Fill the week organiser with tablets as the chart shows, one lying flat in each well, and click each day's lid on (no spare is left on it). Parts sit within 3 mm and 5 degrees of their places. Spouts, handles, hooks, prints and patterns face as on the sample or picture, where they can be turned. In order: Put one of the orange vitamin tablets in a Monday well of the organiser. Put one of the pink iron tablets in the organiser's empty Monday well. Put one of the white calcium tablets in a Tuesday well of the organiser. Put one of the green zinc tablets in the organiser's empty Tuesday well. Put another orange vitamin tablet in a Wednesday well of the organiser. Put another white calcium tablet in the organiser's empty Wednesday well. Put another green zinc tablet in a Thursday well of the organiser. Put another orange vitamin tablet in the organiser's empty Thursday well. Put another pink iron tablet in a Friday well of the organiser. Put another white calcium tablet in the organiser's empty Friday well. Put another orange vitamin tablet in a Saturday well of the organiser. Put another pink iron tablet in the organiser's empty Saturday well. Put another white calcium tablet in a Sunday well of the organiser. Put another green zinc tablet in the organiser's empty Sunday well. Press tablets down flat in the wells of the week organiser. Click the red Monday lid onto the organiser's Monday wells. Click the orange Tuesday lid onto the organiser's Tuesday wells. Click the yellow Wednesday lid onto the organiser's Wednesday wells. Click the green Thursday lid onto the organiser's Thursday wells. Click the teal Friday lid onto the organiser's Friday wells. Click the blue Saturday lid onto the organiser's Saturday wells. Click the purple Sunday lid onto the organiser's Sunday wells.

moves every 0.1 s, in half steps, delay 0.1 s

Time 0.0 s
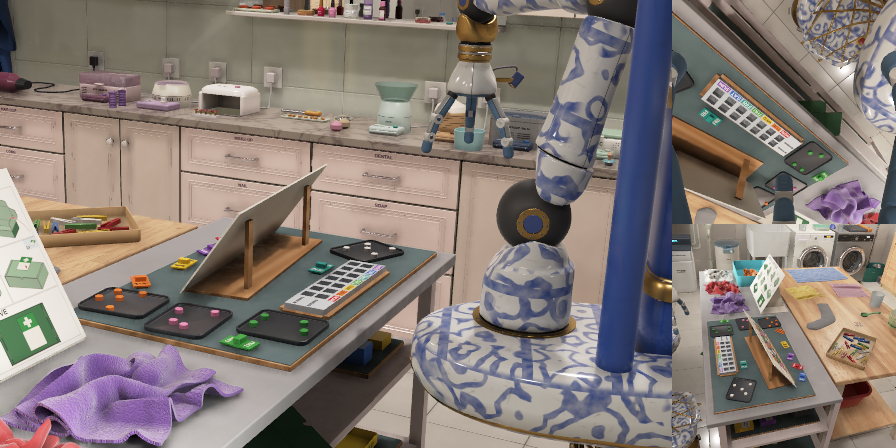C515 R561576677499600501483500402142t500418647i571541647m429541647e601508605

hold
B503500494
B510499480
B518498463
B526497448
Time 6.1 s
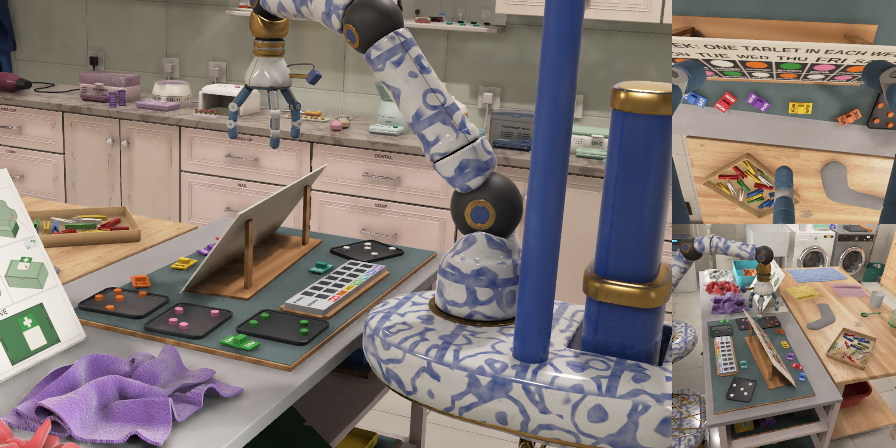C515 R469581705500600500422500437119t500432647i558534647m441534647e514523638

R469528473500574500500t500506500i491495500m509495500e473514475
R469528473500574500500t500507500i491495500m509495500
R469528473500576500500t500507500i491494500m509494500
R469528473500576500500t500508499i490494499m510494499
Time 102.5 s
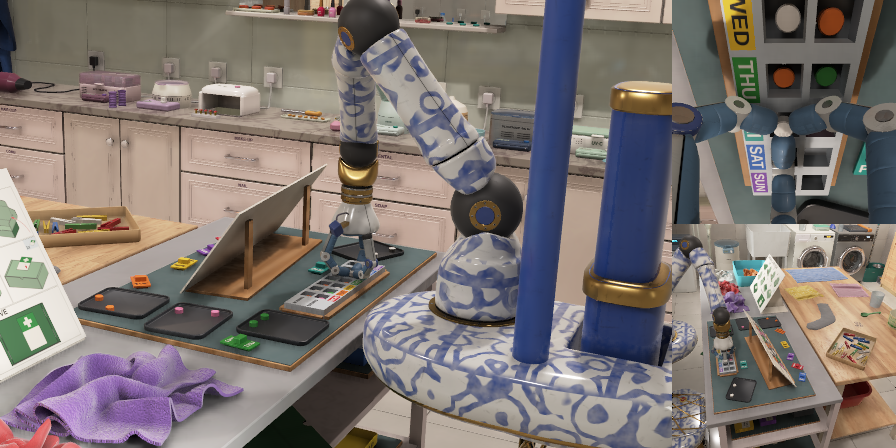C515 R513644688500600500444500583011t500486631i512506631m489506631e512523632

Rt500498500i502501500m498501500
Rt500496500i503502500m497502500
Rt500496500i503502500m496502500
Ri503502500m497502500
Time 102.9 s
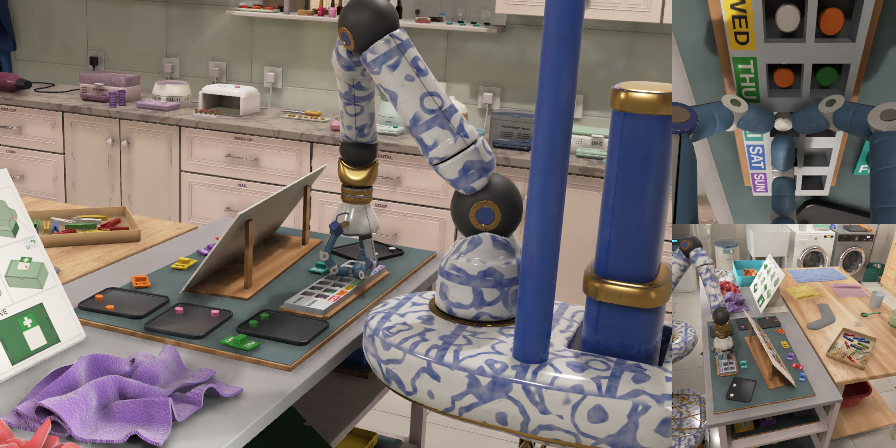C515 R513644688500600500444500583015t500483631i514508631m487507631e512523632

Rt500498500
Rm498501501
Ri500500501m499501501
Rt500501500
Ri499499500
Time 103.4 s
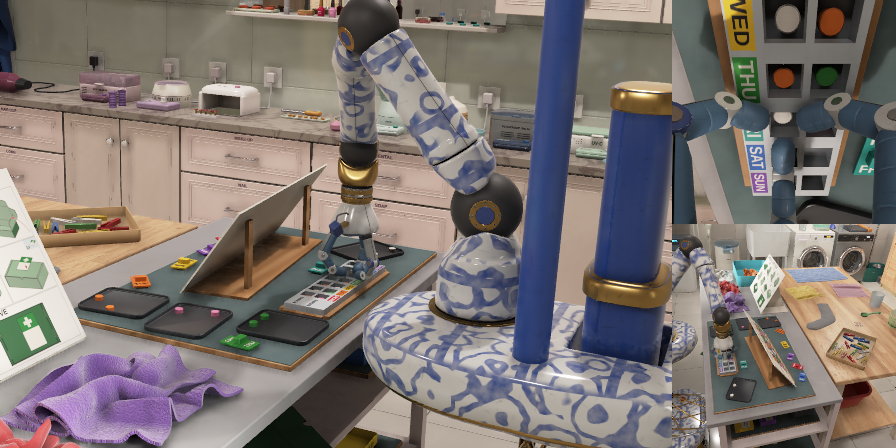C515 R513644688500600500444500583022t500480631i516509631m484509631e512523632

R498498499t500502500
R496488495500498500500m500500501
R486480484500496500500
R467478456500494500500t500499501i501501501m500500501
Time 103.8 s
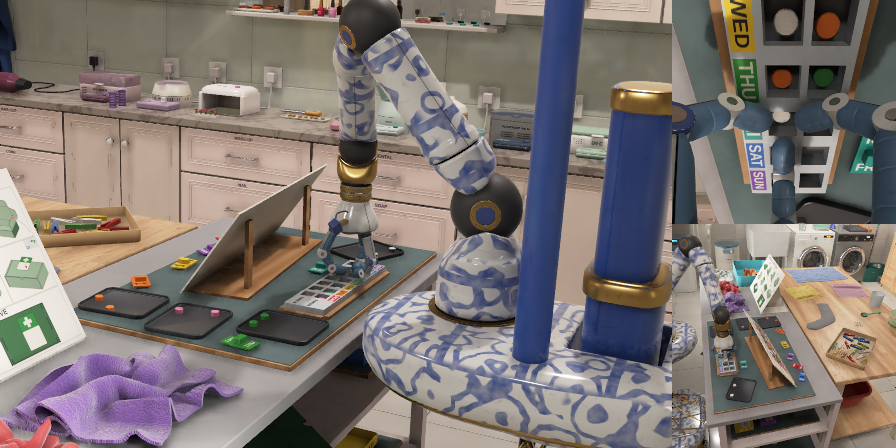C515 R512643687500600500443500582020t500482631i515509631m484509632e513522631

R447482432500490500500m499501500
R438488419500488500500i502501501m499501500
R436492415500486500500t500499501e507490434
R432492413500486500500
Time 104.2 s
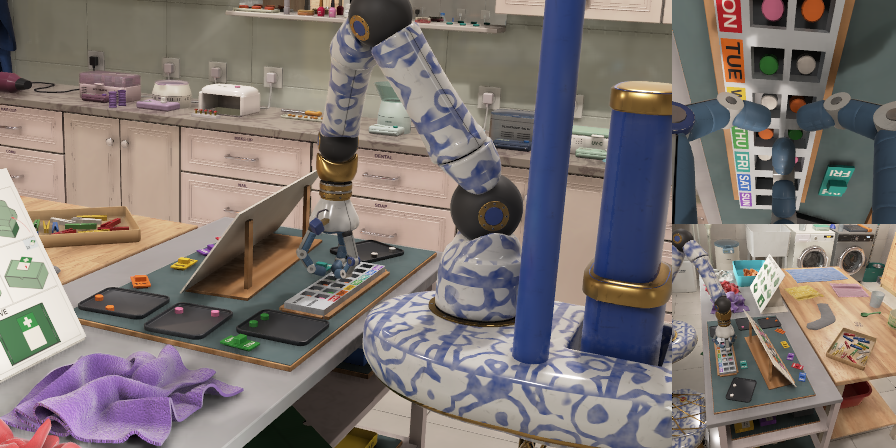C515 R501639673499600501437499578022t500481632i517509632m483510632e516518620

R432494413500486500500m500500501
R434494414499488502500
R433496416497488501500
R431496415497486501500e499508450
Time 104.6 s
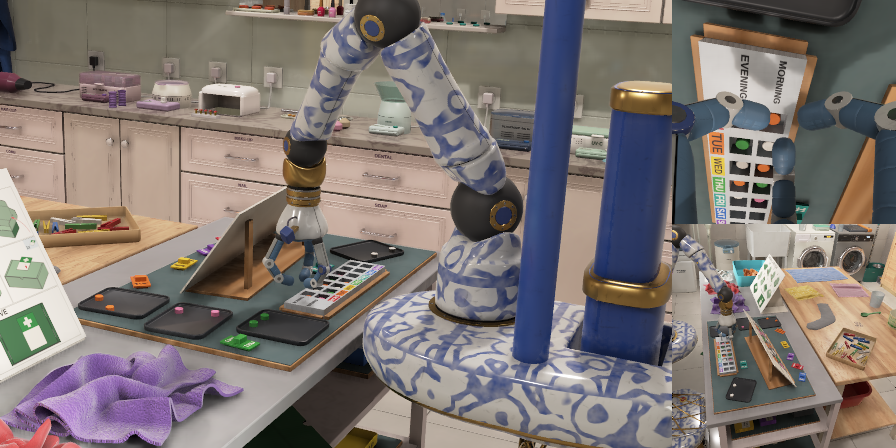C515 R487638654499600501430499571023t500480633i517510632m483510633e517517607

R428494418499486502500
R426494421499488502500
R420496427499488502500
R413498437499486502500
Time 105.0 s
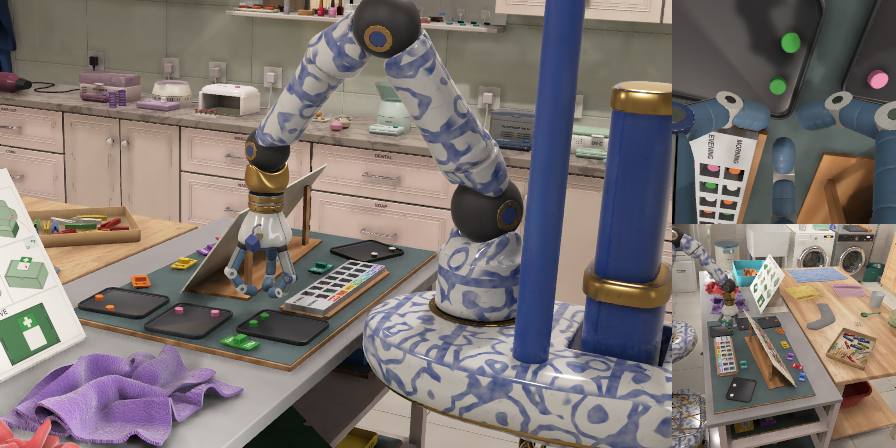C515 R473637639499600501424499565023t500480633i517510632m483510633e517520597

R406498451499486502500
R398500474499486502500e450546483
R394502497501486503500
R395506520501488503500
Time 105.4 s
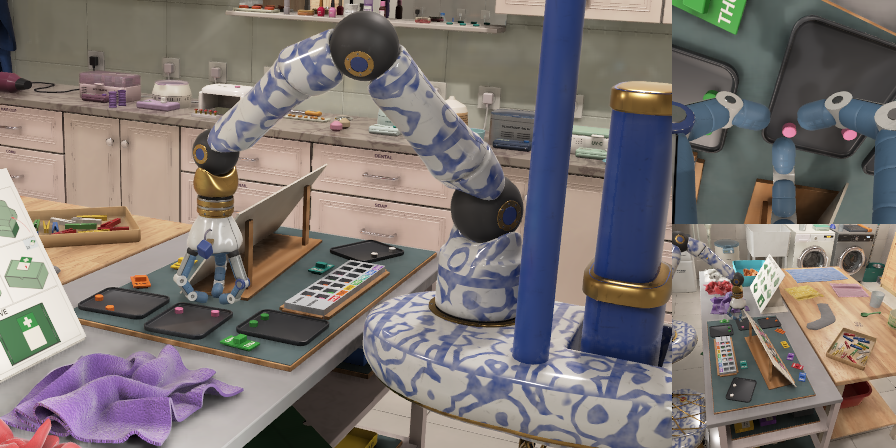C515 R453637628499600500418499557023t500480633i517510632m483510633e509527591

R398506537499488502500
R398508549499486502500
R401508557500486504500
R405508561500488504500e441570557
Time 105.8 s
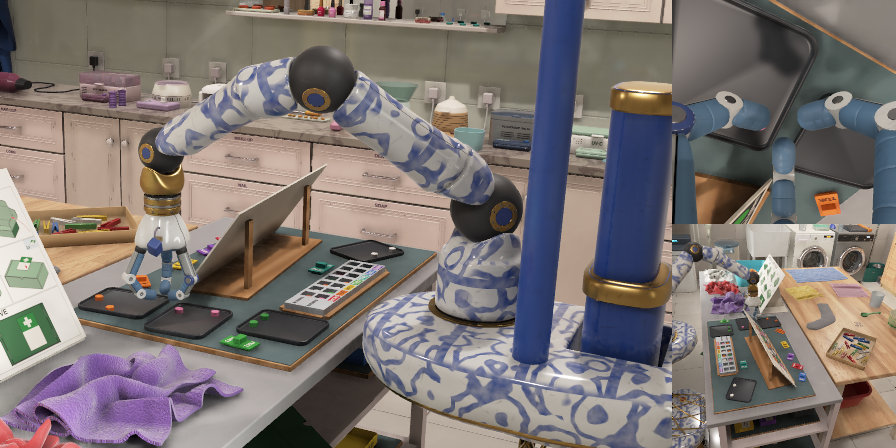C515 R428638635499600501412499547023t500480633i517510632m483510633e495540596

R407510562500488504500e444580565
R408514560501488503500e452588576
R416516558501488503500e460594585
R435524547500490504500e469590578
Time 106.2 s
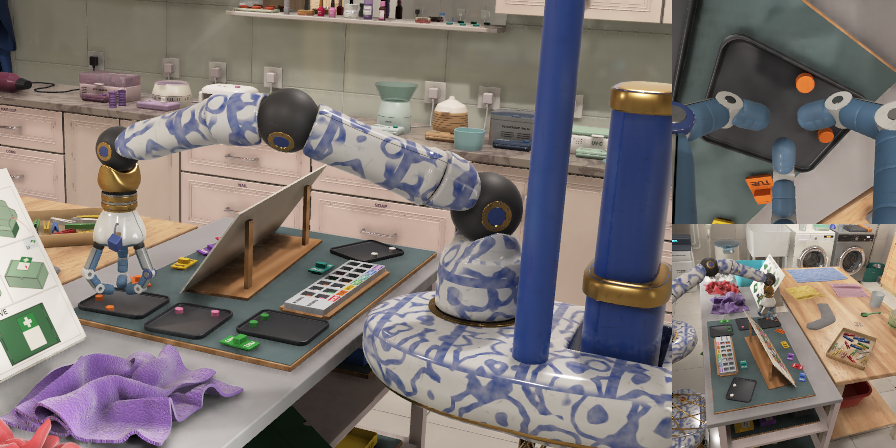C515 R408641646498600501408498539023t500480633i517510632m483510633e483557610

R455530535500492504500
R476530521
R492524512
R498514504
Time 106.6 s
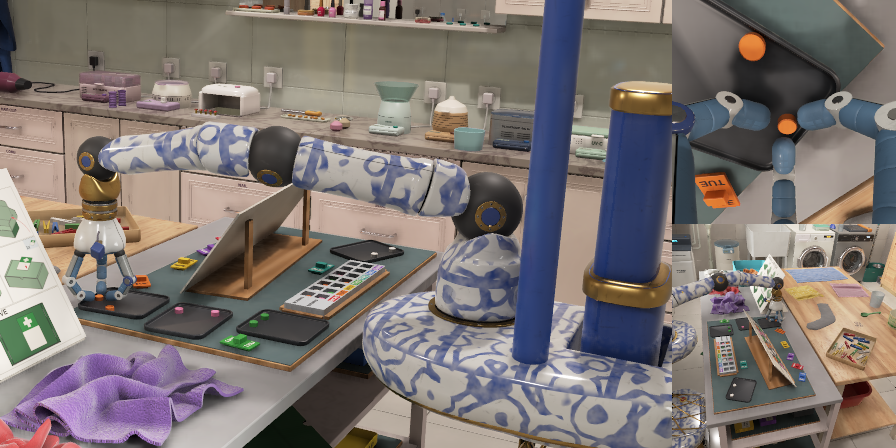C515 R400647652497600501406497535023t500480633i517510632m483510633e478574623

hold
Ri500501501m499502501
hold
Rt500503500i498500501m502500501
Rt500505501i496499501m504499501
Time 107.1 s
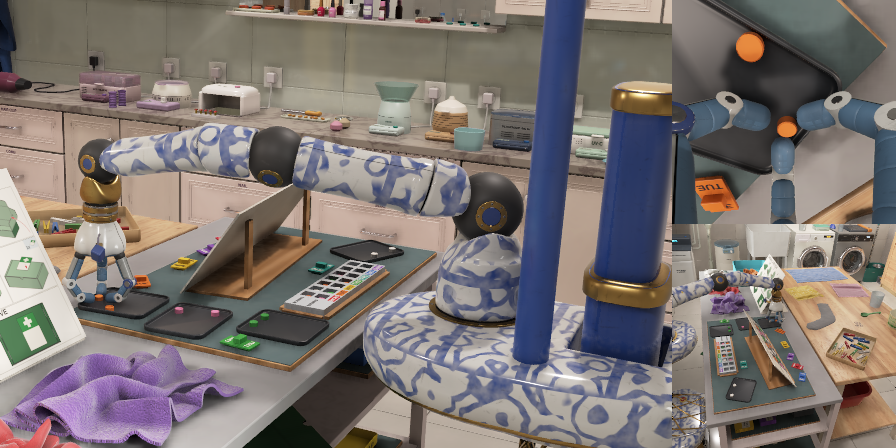C515 R400647652496600501406496535022t500480632i517509632m484508632e478574623

Ri496498501
Rt500504500i496498500m504499500
R501504503t500504500i495498500m505498500
Rt500504500i499500500m500501500
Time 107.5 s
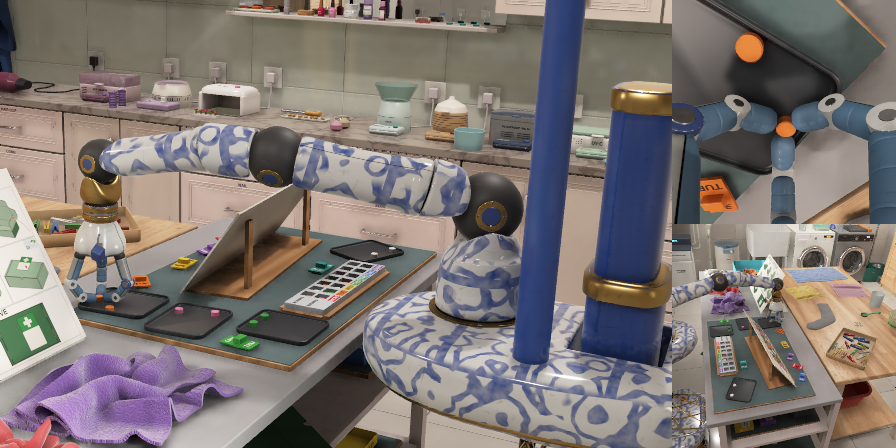C515 R400647652496600501406496535013t500486632i513507633m487507632e478574623

Rt500499500i498500499m501500499
Rt500501498i494497496m505498496
Rt500504496i490495493m510495493
Rt500506496i489495493m511495493
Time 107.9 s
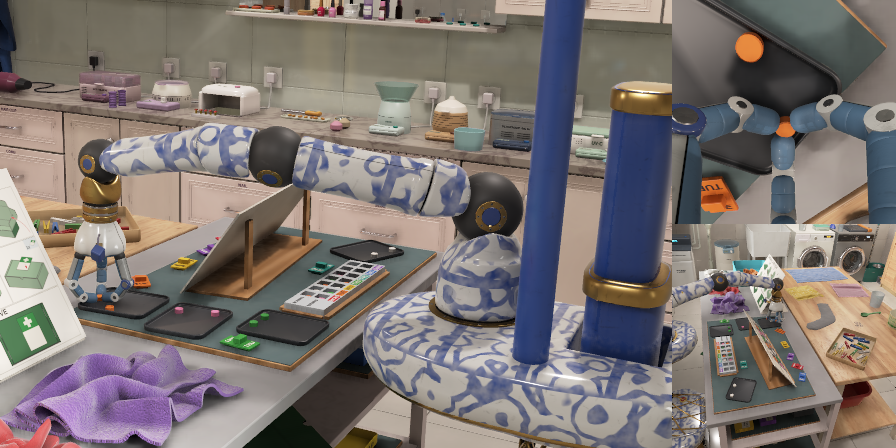C515 R400647652496600501406496535011t500487632i513507633m487506632e478574623

R502500501
R504484500
R513468496500504500500
R541462481498512499500
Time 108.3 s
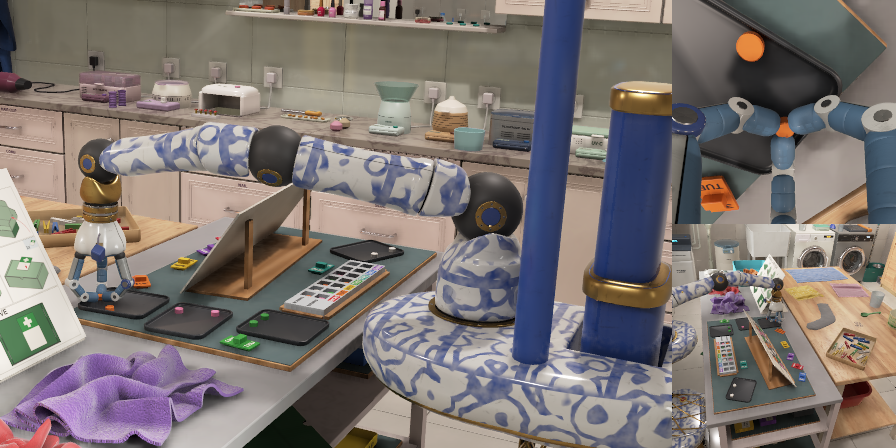C515 R400647652496600501406496535009t500488631i511506632m488506631e478573623

R572466465499518497500
R593476456499522497500
R601484453499524497500e551406418
R606488451499524497500e555420425
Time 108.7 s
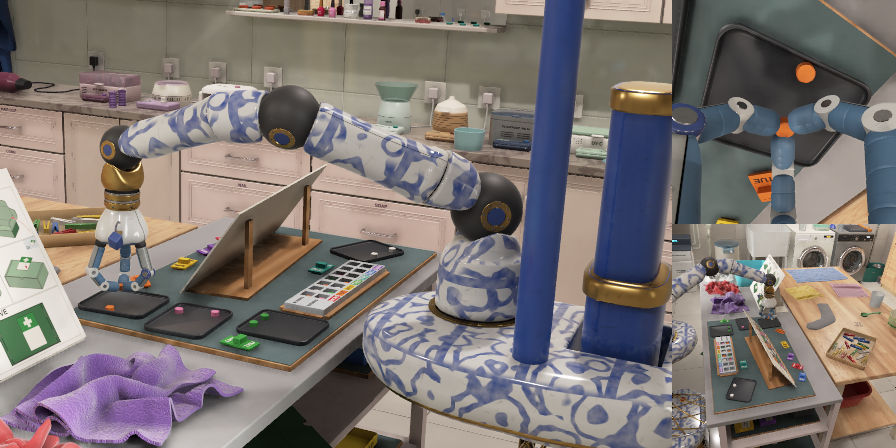C515 R413640646497600500411497545009t500488631i511506632m488506631e484554609

R605490453500524496500
R608492461500524496500
R610494471500524496500
R612494484499524497500
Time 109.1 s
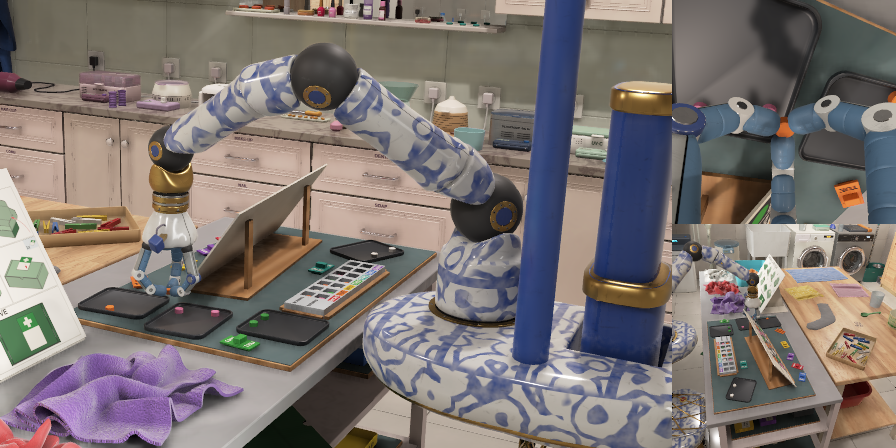C515 R436638636497600501420497560009t500488631i511506632m488506631e497537596

R612494497499524497500e557450485
R613496513498524495500e551456493
R610498523498524495500
R608498535500524496500
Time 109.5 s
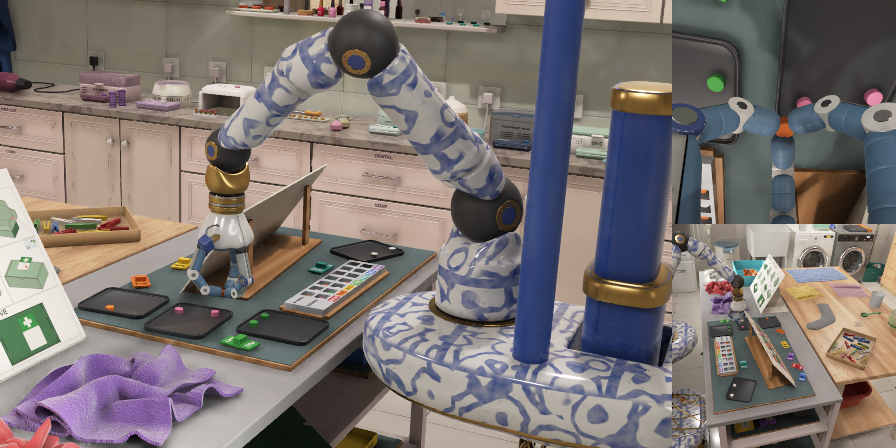C515 R459637635498600500432499573009t500488631i511506632m489506631e510525593

R604500547501522498500
R599500558
R591502567499504497500e519480541
R581502578e506490546
